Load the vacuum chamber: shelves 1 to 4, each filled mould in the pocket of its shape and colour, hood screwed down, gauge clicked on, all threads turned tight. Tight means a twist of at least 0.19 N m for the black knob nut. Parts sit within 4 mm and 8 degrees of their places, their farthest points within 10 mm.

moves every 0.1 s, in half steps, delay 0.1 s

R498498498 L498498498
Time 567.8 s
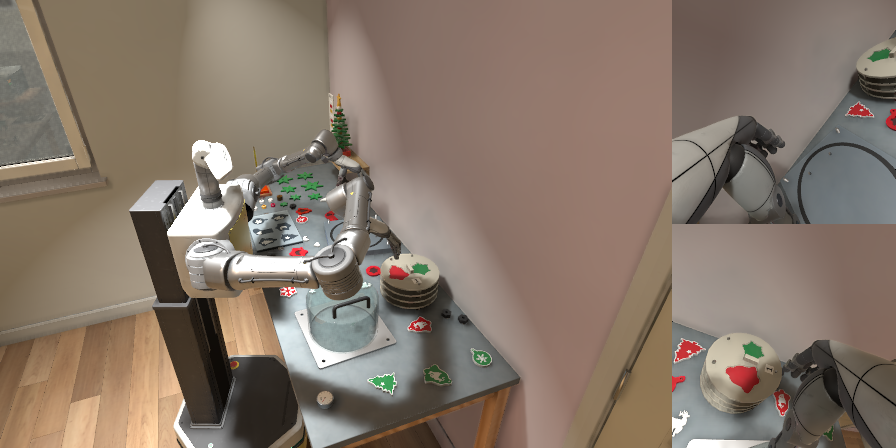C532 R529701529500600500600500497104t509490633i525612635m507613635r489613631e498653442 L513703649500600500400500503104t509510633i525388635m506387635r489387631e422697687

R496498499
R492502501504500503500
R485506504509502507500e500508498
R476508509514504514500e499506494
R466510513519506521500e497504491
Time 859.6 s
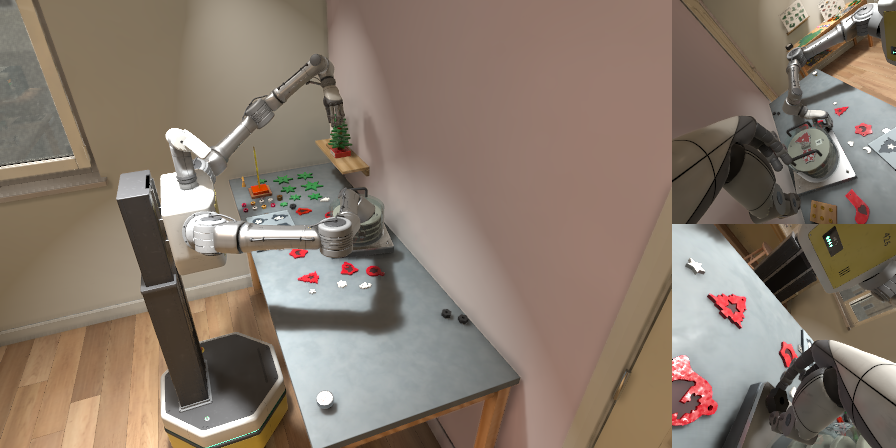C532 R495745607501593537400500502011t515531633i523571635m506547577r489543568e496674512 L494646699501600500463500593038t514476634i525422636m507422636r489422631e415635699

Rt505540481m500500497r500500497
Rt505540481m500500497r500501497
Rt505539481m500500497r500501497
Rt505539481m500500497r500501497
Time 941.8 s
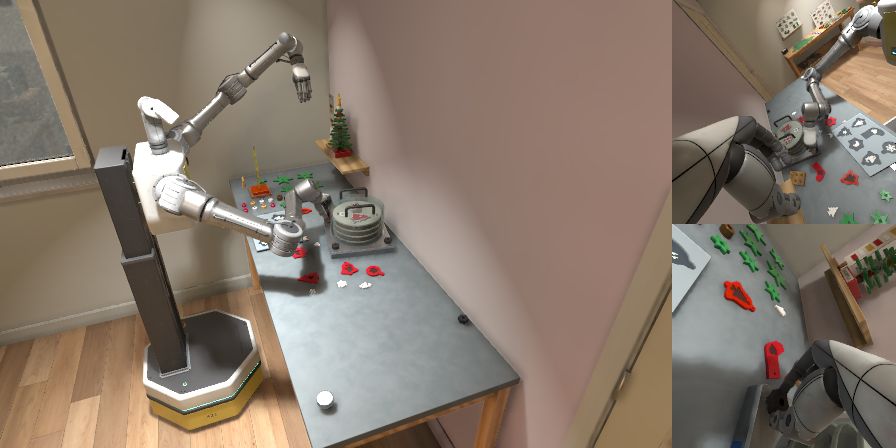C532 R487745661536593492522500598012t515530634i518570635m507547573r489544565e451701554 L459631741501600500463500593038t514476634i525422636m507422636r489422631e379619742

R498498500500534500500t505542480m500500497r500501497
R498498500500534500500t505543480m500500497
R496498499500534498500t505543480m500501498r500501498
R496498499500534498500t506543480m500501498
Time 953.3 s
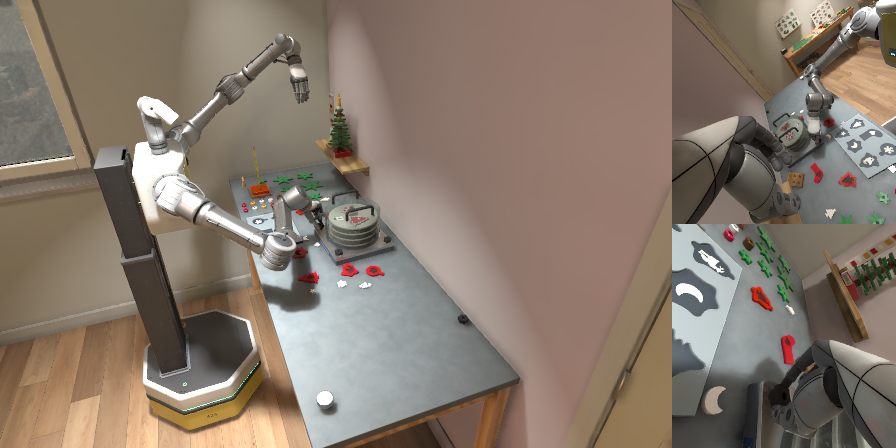C532 R477745645537593492520500598014t516537633i517585635m507548568r489547560e447703538 L454630737501600500463500593038t514476634i525422636m507422636r489422631e372621748

R501496508t501506498i500504500 L459500476
R501494504t500502499i499504500m500499503r500499503 L460500474
R500490502t499495500m500498507r500499505 L458498473
R500480502t498489500i499500500m500498508r500499506 L458498471e465500517
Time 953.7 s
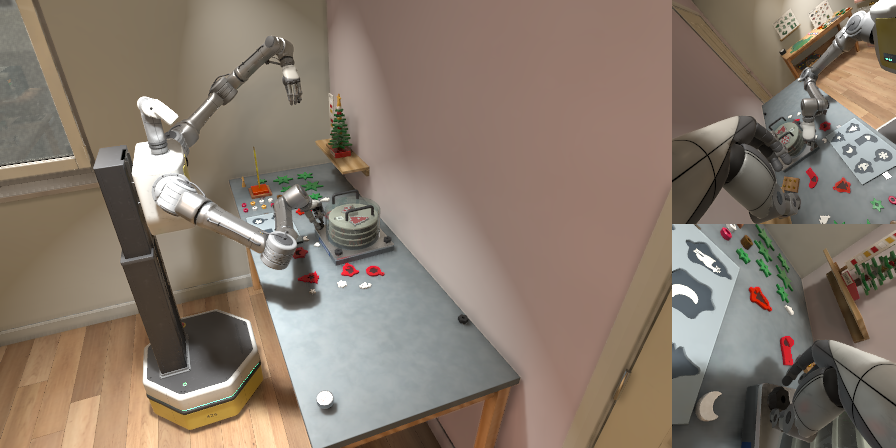C532 R477745647537593492520500598019t516533633i517589636m507548568r489547561e447703538 L447631733501600501463500593038t514476634i525422636m507422636r489422631e366623753

R498466500t498486500m500500507r500499506 L456498473e465498515
R498450498t498490500i500498500m499501505r500498505 L456496471e468500513
R498438498t499496501i500497500m499501504r500498504 L458496471e472502512
R494422499i500497500 L466498472
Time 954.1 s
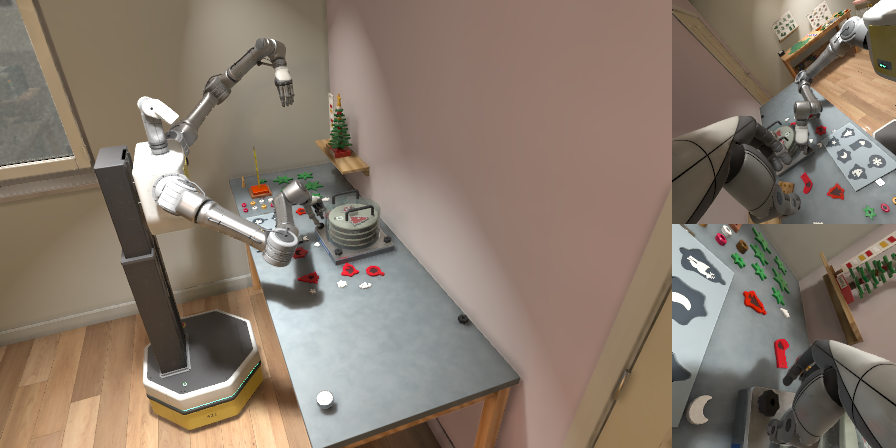C532 R477739647537593492520500598032t514520633i516589636m507547578r489545569e449700539 L439631728501600500463500593038t514476634i525422636m507422636r489422631e357623756

R492408499i500497500 L471498479
R490388498i500497500 L480498487
R488372500i500497500
R486370500i500497500
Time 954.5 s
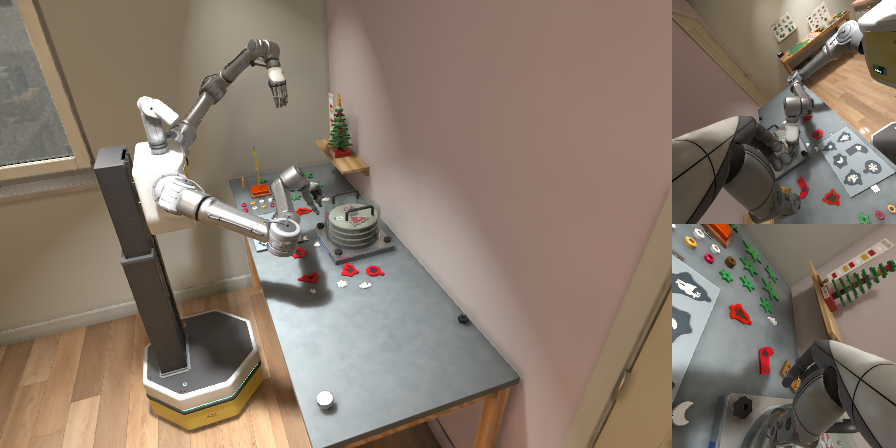C532 R476721647537593493520500598030t513520634i516585636m506547580r489543571e453689539 L433631724501600500463500593038t514476634i525422636m507422636r489422631e352623758

R486382498i500497500e519420511
R488414498e513436510
R492442497 L499498496
R496472497
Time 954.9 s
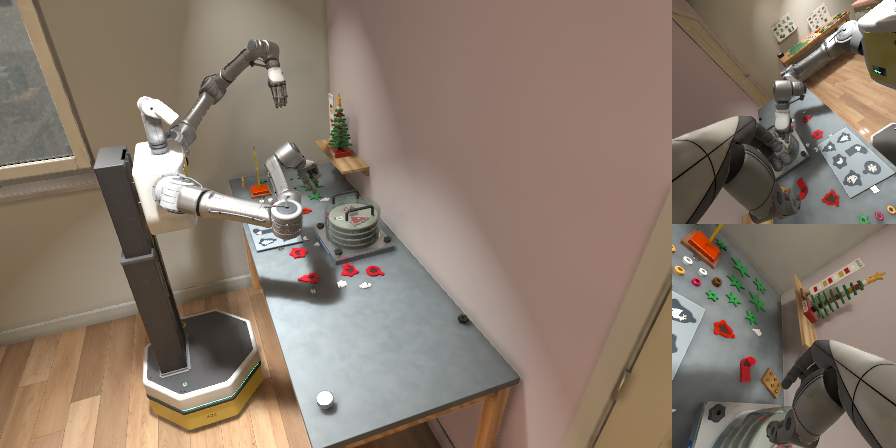C532 R474698647537592493520500598029t513520634i516582636m506547580r489543571e457673541 L433631724501600500463500593038t514476634i525422636m507422636r489422631e352623758

hold
hold
hold
hold
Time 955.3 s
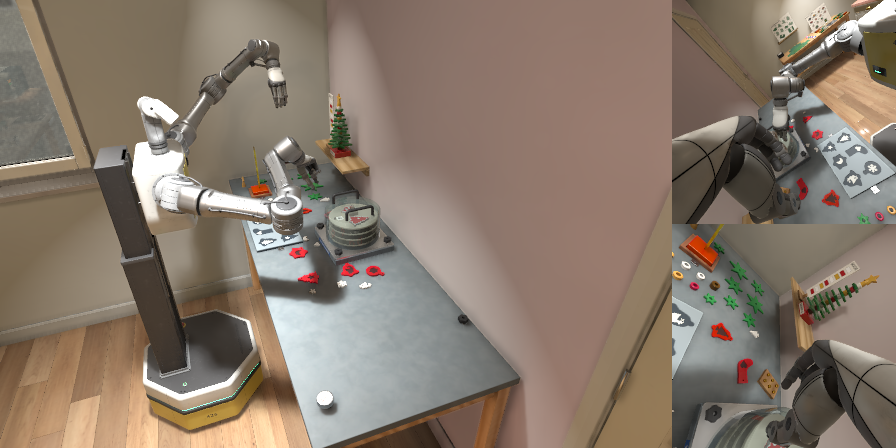C532 R474695647537593492520500598029t513520634i516582636m506547580r489543571e457671542 L433631724501600500463500593038t514476634i525422636m507422636r489422631e352623758

hold
hold
L498498500
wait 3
B500498502
B501489506
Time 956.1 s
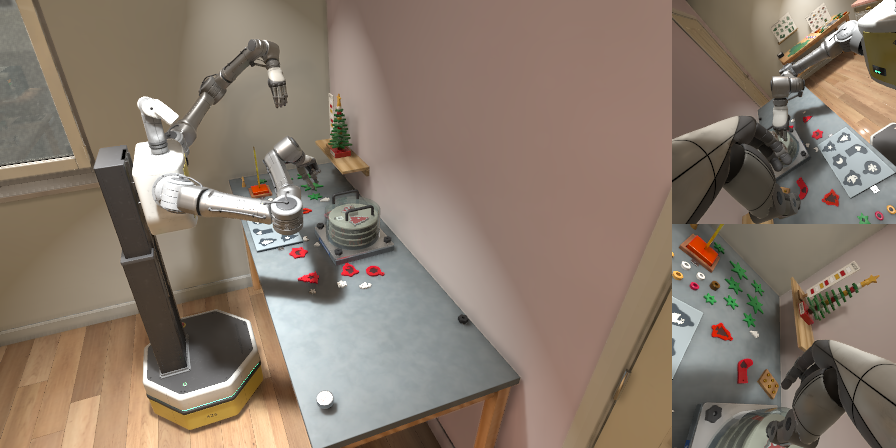C532 R474695647537593492520500598029t513520634i516582636m506547580r489543571e457671542 L433631724501600500463500593038t514476634i525422636m507422636r489422631e352623758

B503476514
B505463522
B506451528
B507442533
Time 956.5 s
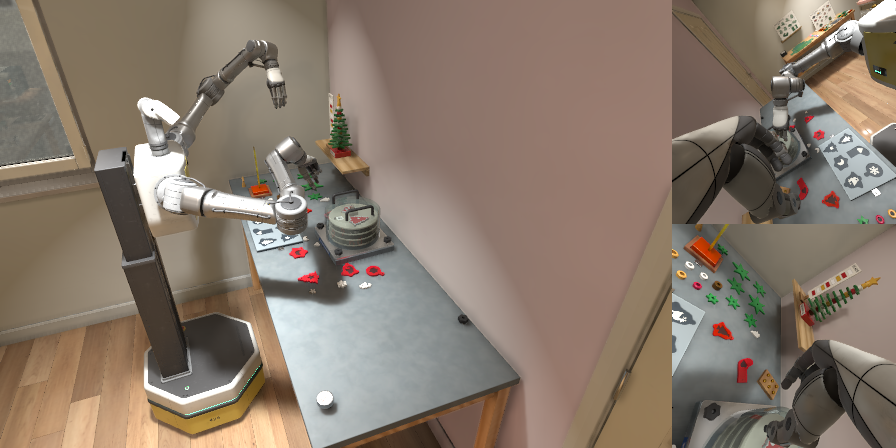C532 R476695646537593493517500599029t513520634i516582636m506547580r489543571e463671538 L432631722501600500459501591038t514476634i525422636m507422636r489422631e351623752

B508436537
B509434539
B509434539
B509437537
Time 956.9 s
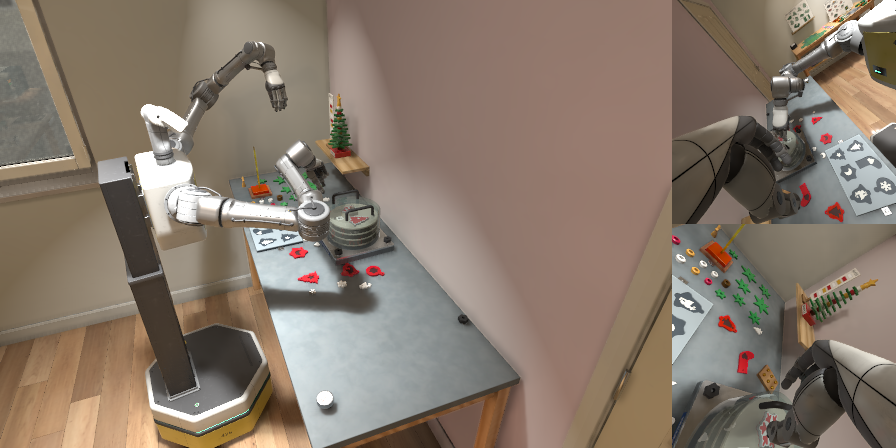C532 R485695637538593498505500600029t513520634i516582636m506547580r489543571e487671529 L433631707501600500449500586038t514476634i525422636m507422636r489422631e348623726

B508443533
B506452528
B504463522
B503476514
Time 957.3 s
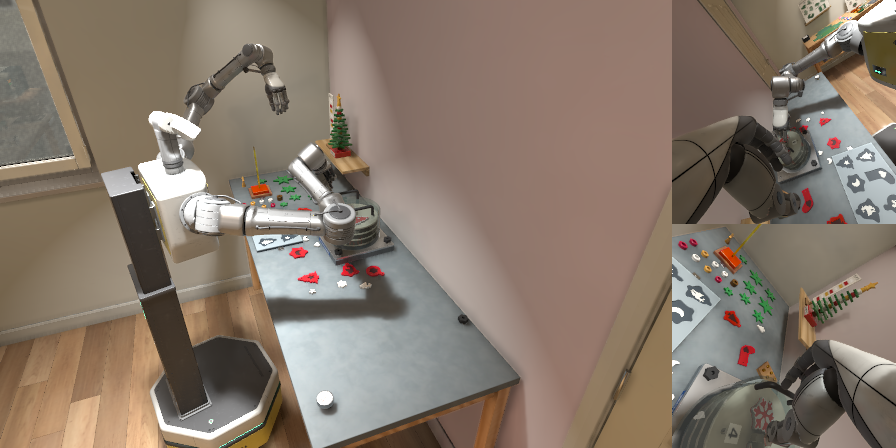C532 R493695631537593502496500600029t513520634i516582636m506547580r489543571e503671525 L435631696501600500442500581038t514476634i525422636m507422636r489422631e348623710

B501489506
L493500505
hold
hold
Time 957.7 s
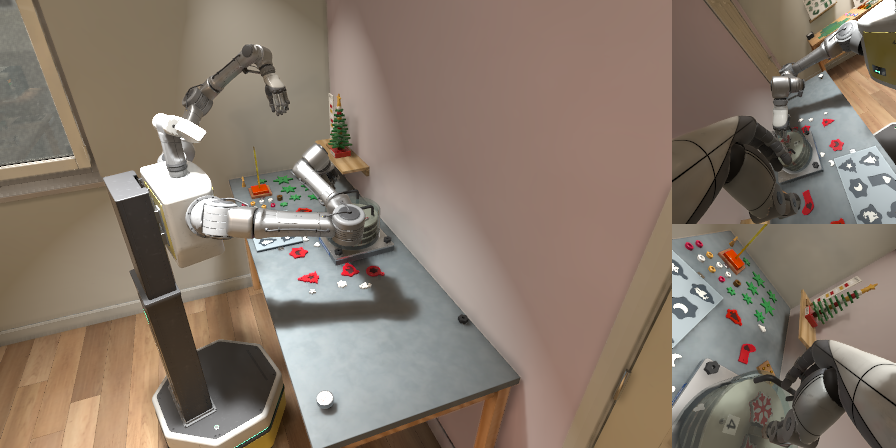C532 R494695631538593502495500600029t513520634i516582636m506547580r489543571e505671525 L435631695501600500440500580038t514476634i525422636m507422636r489422631e348623707

hold
hold
hold
hold
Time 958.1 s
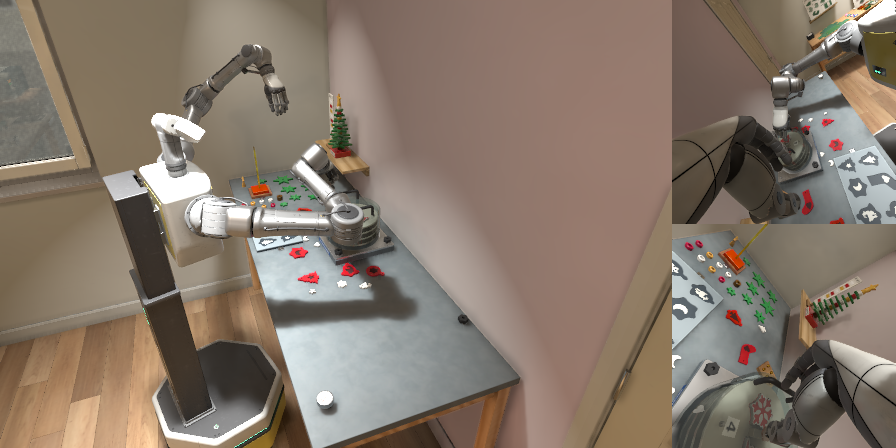C532 R494695631538593502495500600029t513520634i516582636m506547580r489543571e505671525 L435631695501600500440500580038t514476634i525422636m507422636r489422631e348623707

hold
R508500487i499500500
R521502471500502500500
R543506446500506500500
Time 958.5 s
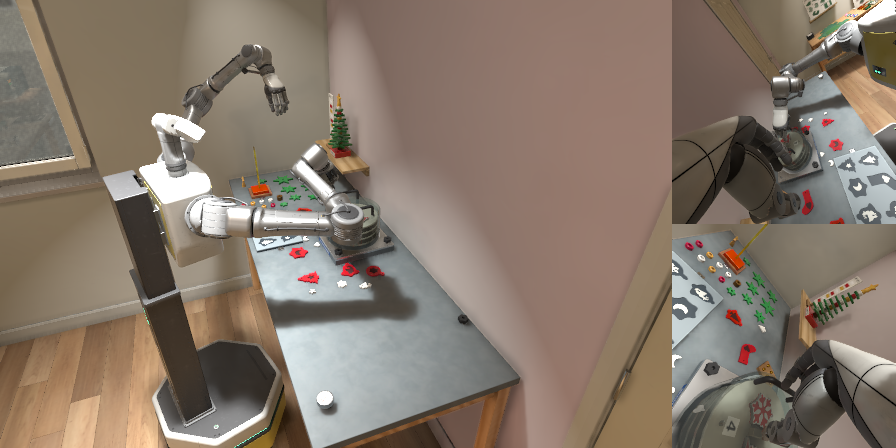C532 R494695630538593502495500600029t513520634i516582636m506547580r489543571e505671524 L435631695501600500440501580038t514476634i525422636m507422636r489422631e348623707

R562508425500508500500
R577512407500510500500
R584512398500510500500
R589516396500512500500
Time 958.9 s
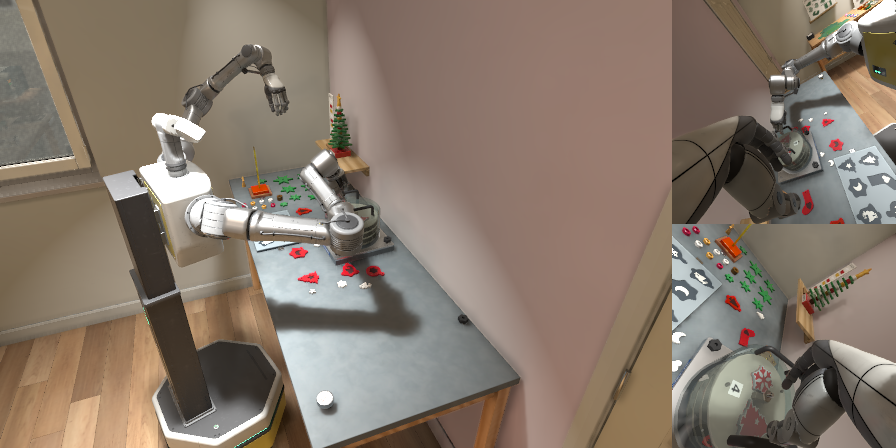C532 R506697617538593500500500600029t513520634i516582636m506547580r489543571e504671507 L435631695501600500440501580038t514476634i525422636m507422636r489422631e348623707

R589522396500512500500
R586532398500512500500
R584540400500510500500
R584544400500510500500
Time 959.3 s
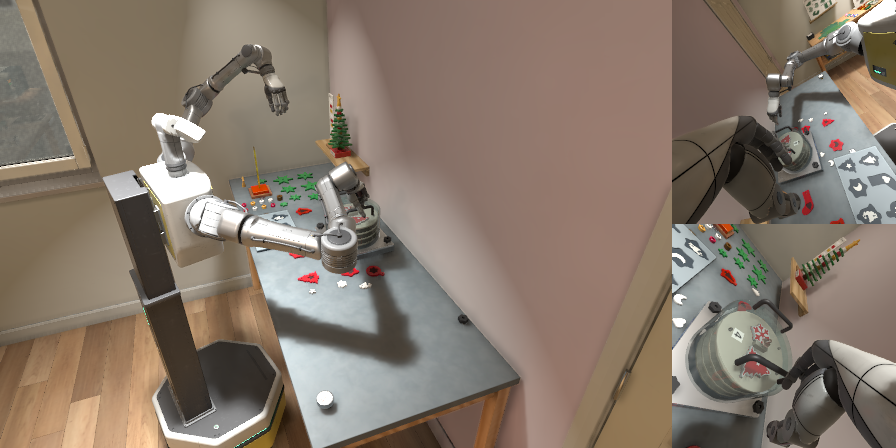C532 R526703593537593497508500600029t513520634i516582636m506547580r489543571e496669481 L435631695501600500440500580038t514476634i525422636m507422636r489422631e348623707

R584546402498510500500
R582546403498510500500e471486449
R582548401500510500500
R582548401500512498500
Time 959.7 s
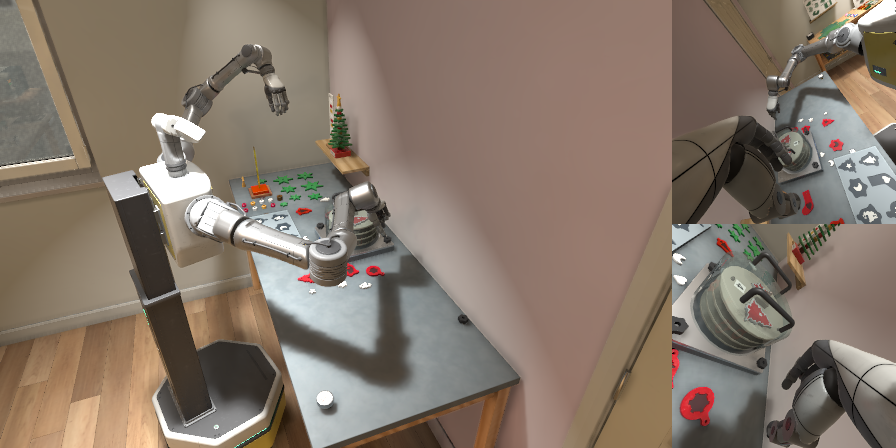C532 R542711576537593495514500599029t513520634i516582636m506547580r489543571e490667471 L435631695501600500440500580038t514476634i525422636m507422636r489422631e348623707

R582548401500512498500
R584546404500510498500
R584544404500510500500
R582546403498510500500
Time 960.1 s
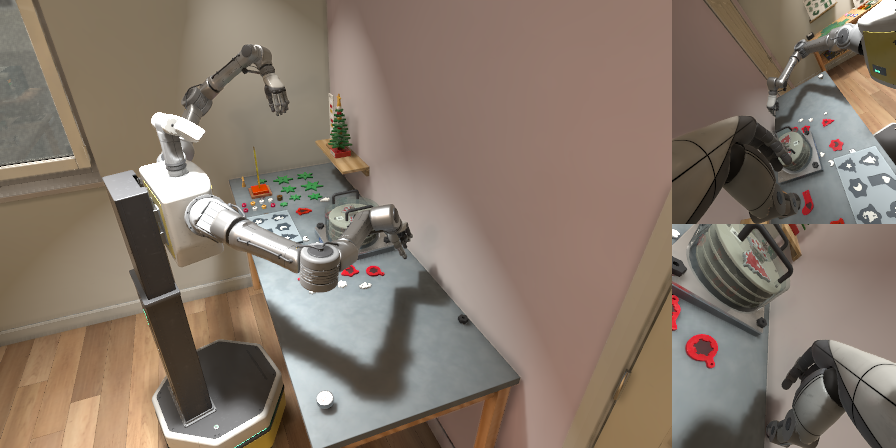C532 R559721556536593493521499598029t513520634i516582636m506547580r489543571e485665464 L435631695501600500440500580038t514476634i525422636m507422636r489422631e348623707

R582546401498512498500
R582546403498512498500
R582546403500510498500
R582546403500510500500
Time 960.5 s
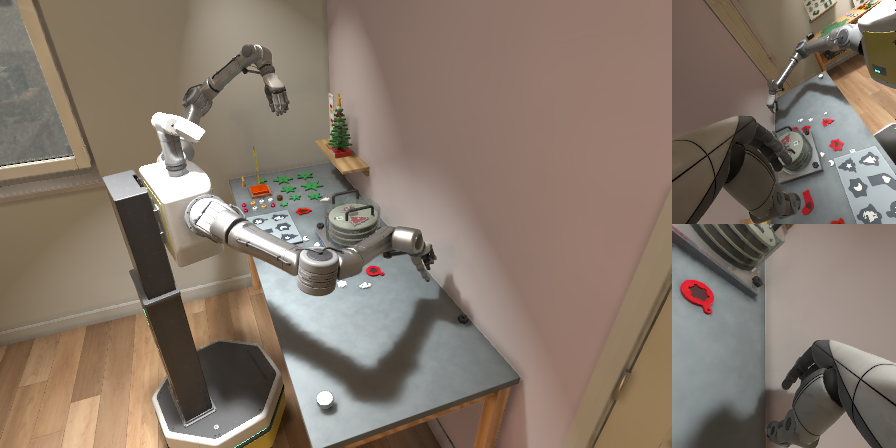C532 R576731535536593490529500596029t513520634i516582636m506547580r489543571e485668463 L435631695501600500440500580038t514476634i525422636m507422636r489422631e348623707

R581544405498510500500
R576540414498510498500
R566538423498510498500
R547526444
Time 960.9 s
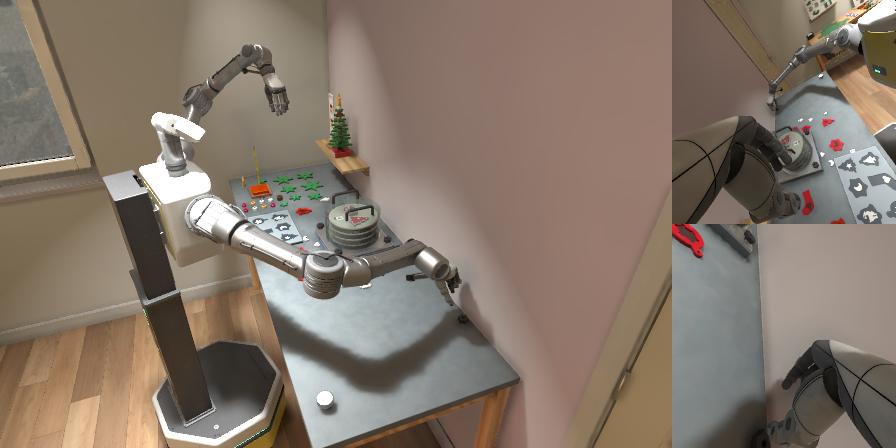C532 R595742514535593487536499593029t513520634i516582636m506547580r489543571e489678471 L435631695501600500440500580038t514476634i525422636m507422636r489422631e348622707

R527514468498504500500
R510504487
hold
R498496502
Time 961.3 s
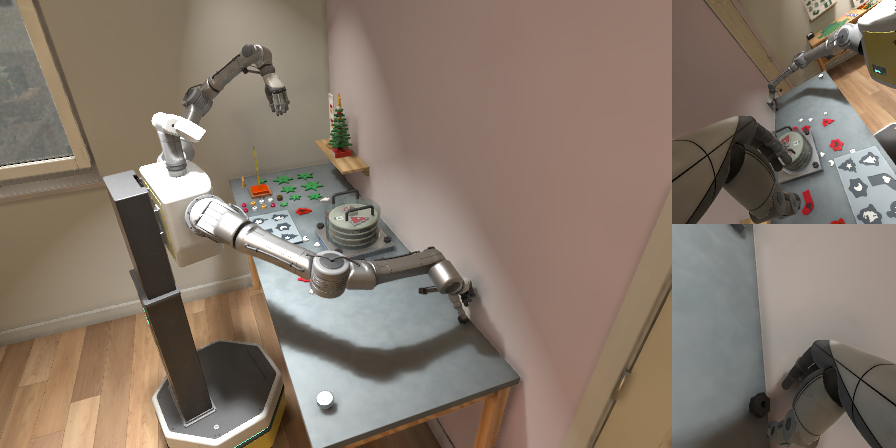C532 R601745507534593486538500592029t513520634i516582636m506547580r489543571e491680476 L435631695501600500440500580038t514476634i525422636m507422636r489422631e348622707

hold
R498498502
R498508502
R498518502500498500500
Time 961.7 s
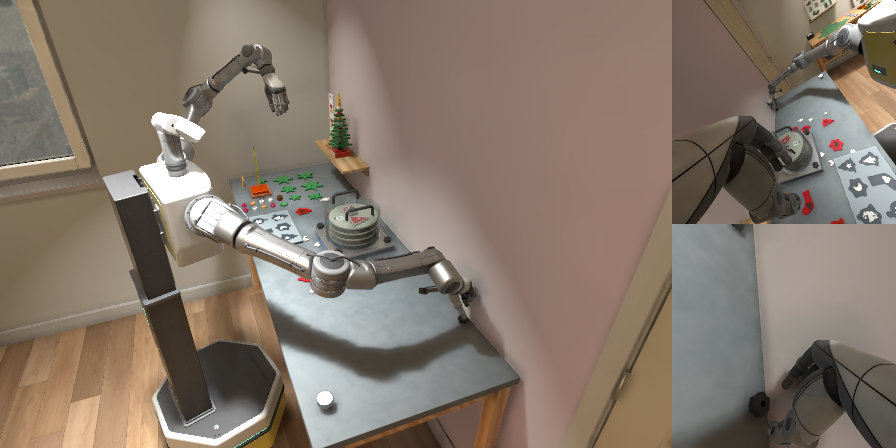C532 R601746507535593486538500592029t513520634i516582636m506547580r489543571e492681476 L435631695501600500440500580038t514476634i525422636m507422636r489422631e348622707

R497530504
R498534502500498498500t500502500i500497500e511518522
R498532502t501506500i500494500
R498524500t501509500i500491500
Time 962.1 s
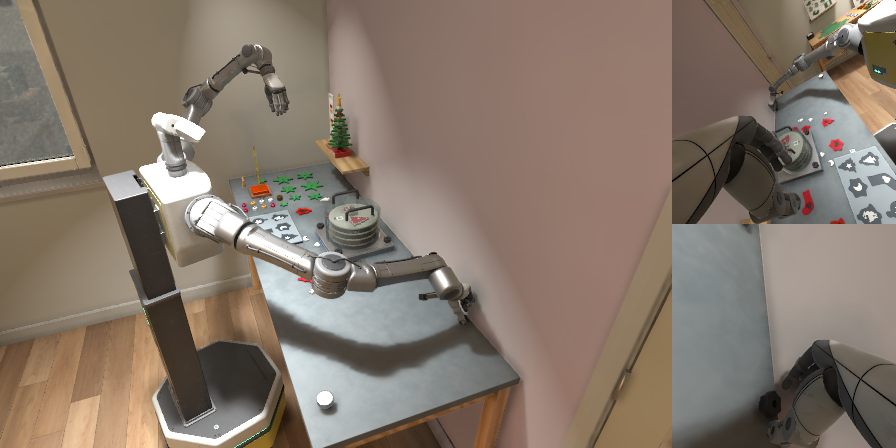C532 R601752508535593486537500593027t514521635i516581636m506547580r489543571e492683479 L435631695501600500440500580038t514476634i525422636m507422636r489422631e348623707

R496512501500500500500t502511500i501489500
Rt501505500i500493500
Rt501505500i500493500
Rt501509497i501490497
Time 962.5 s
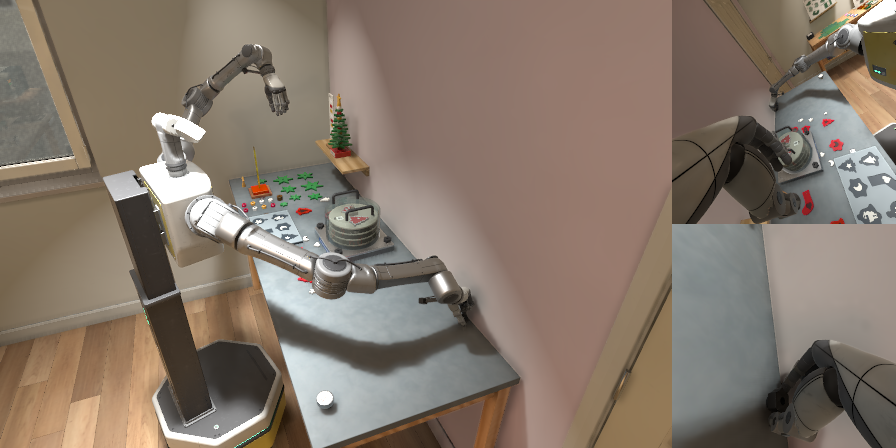C532 R601755508535593486537500593014t515529635i516573636m506547580r489543571e493685480 L435631695501600500440500580038t514476634i525422636m507422636r489422631e348623707

Rt502526491i504474490m500500497r500500498
Rt505538483i507463482r500500497
Rt504537484i506465484m500500497r500500497
Rt504539482i507463482m500500497r500500497
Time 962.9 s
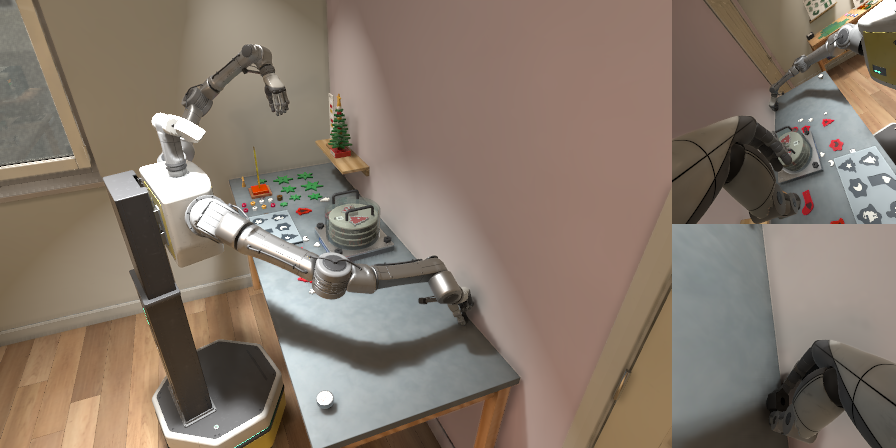C532 R601755508535593486537500593011t515531634i517570635m506547577r489543568e493685480 L435631695501600500440500580038t514476634i525422636m507422636r489422631e348623707

Rt505538483m500500497r500500497
Rt504536484i506464482m500500497r500500497
Rt503534485i505466484m500500497r500501497
Rt503532487i505468486m500500497r500501497
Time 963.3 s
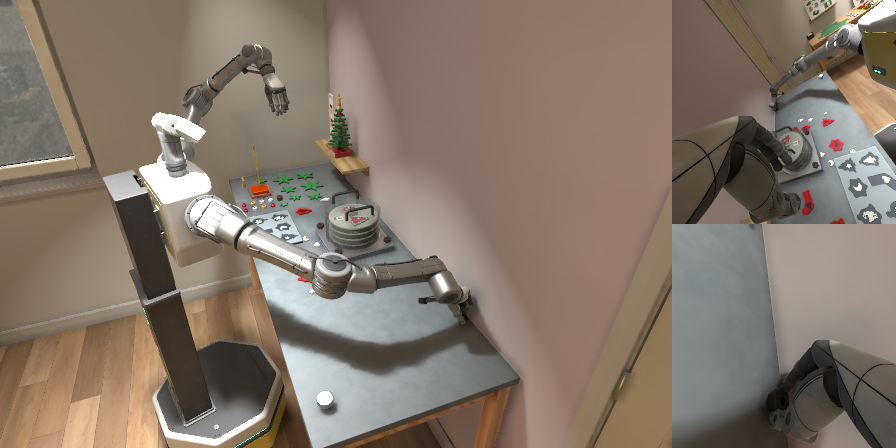C532 R601755508535593486537500593011t515531634i517570635m507547574r489544565e493685480 L435631695501600500440500580038t514476634i525422636m507422636r489422631e348623707

R496496501t503530488i505470487m500500497r500501497
Rt503529489i504471488m500500497
R496494501t503529489m500500497r500501498
Rt503531488i502469487m500501498
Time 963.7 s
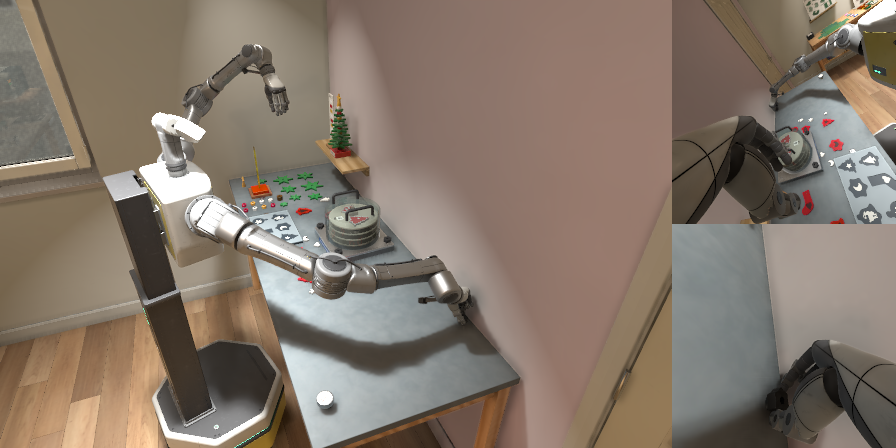C532 R601755508535593486537500593011t515532634i522570636m507548569r489545561e493685480 L435631695501600500440500580038t514476634i525422636m507422636r489422631e348623707

Rt504534486i501466484r500502499
Rt505536484i503464482m500501499
R496490501t505535485i506466484
R496476501t504533487i506468486
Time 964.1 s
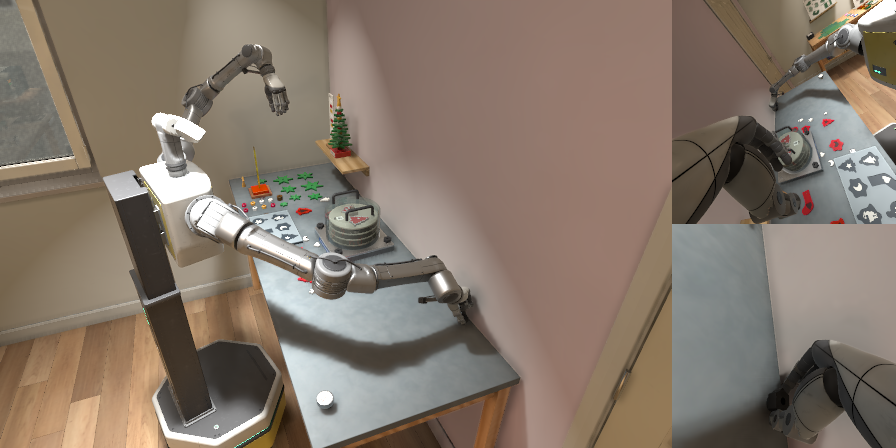C532 R601754508535593486537500593012t515531634i516570635m507549568r489547560e492685479 L435631695501600500440500580038t514476634i525422636m507422636r489422631e348623707

R486456498t504531488i506469487
R466434497t504530488i506470487
R434426494t503529489i505471488
R402432491t503529489i505472488
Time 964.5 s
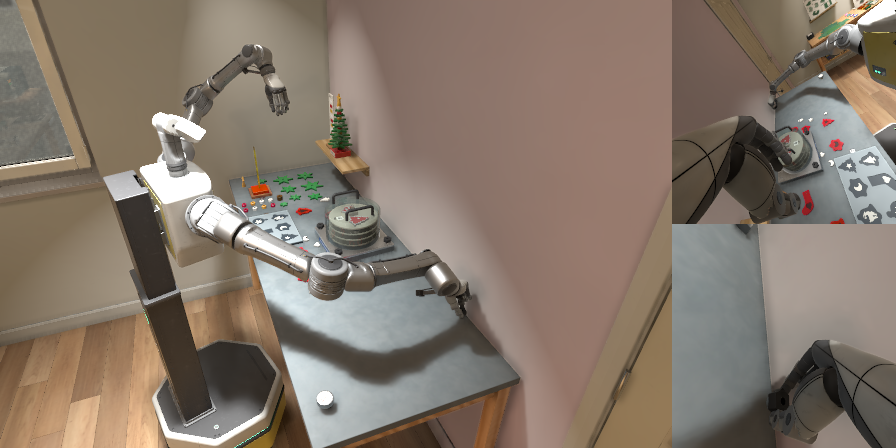C532 R595743507535592486537500593012t515531634i518570635m507549568r489547560e487676468 L436631695501600500440500580038t514476634i525422636m507422636r489422631e348623707

R380442490t504529489i503472488e434402403
R374448491t505537484i499464482e429388420
R378450491t506538483i507463482
R390456493t505537484i505464483
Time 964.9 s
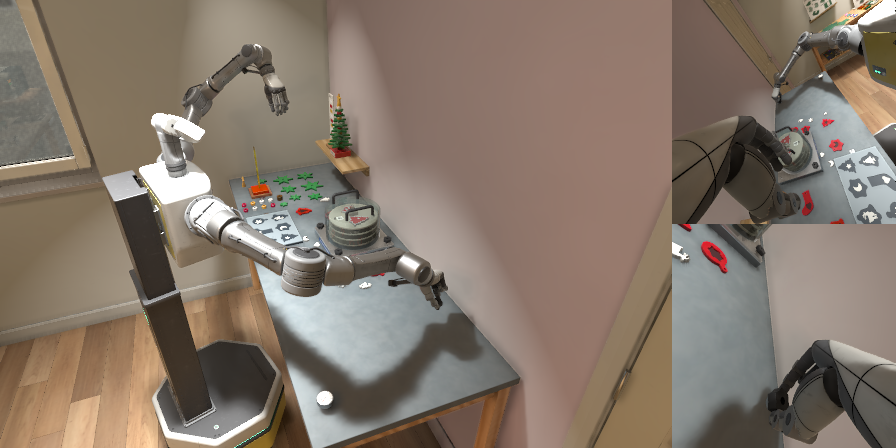C532 R571733505536592486537500593012t515532634i518570635m507549568r489547560e473654450 L435631694501600500440500580038t514476634i525422636m507422636r489422631e348623707

R412464495t505536485i505465484
R440476497t505534486i506466485
R466486499t505534486i506467485
Rt505533487i505468486
